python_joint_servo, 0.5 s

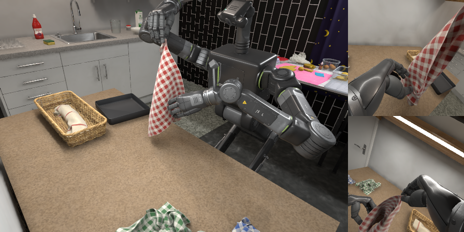R joints 127 33 -64 101 77 -86 61, 488 -50 443, 31 26 -91, 91 20 37, 0, tips 15 43 125, 21 54 126, 5 46 125, -12 47 121, -28 49 110. L joints 78 47 -54 118 79 -52 75, 477 24 217, -17 -80 -57, -98 20 1, 31, tips 15 -24 125, 21 -70 127, 4 -70 127, -14 -70 123, -29 -74 111. Torso joints 195. Base. Camera 1006 583 603, -59 -64 -50, -75 66 4
right.servo_j([2.218, 0.573, -1.121, 1.769, 1.345, -1.499, 1.065])
right.gripper.move(0.000)
right.move_thumb(0.015, 0.043, 0.125)
right.move_index(0.021, 0.054, 0.126)
right.move_middle(0.005, 0.046, 0.125)
right.move_ring(-0.012, 0.047, 0.121)
right.move_little(-0.028, 0.049, 0.110)
left.servo_j([1.359, 0.826, -0.951, 2.060, 1.383, -0.904, 1.315])
left.gripper.move(0.031)
left.move_thumb(0.015, -0.024, 0.125)
left.move_index(0.021, -0.070, 0.127)
left.move_middle(0.004, -0.070, 0.127)
left.move_ring(-0.014, -0.070, 0.123)
left.move_little(-0.029, -0.074, 0.111)
torso.move(0.195)
base.move(0.000, 0.000, 0.000)

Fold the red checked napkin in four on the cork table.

right.move_thumb(0.016, 0.060, 0.118)
right.move_index(0.020, 0.043, 0.122)
right.move_middle(0.005, 0.042, 0.123)
left.gripper.move(0.050)
left.move_thumb(0.015, -0.014, 0.124)
left.move_index(0.021, -0.080, 0.125)
left.move_middle(0.004, -0.079, 0.125)
left.move_ring(-0.012, -0.079, 0.121)
left.move_little(-0.027, -0.082, 0.109)
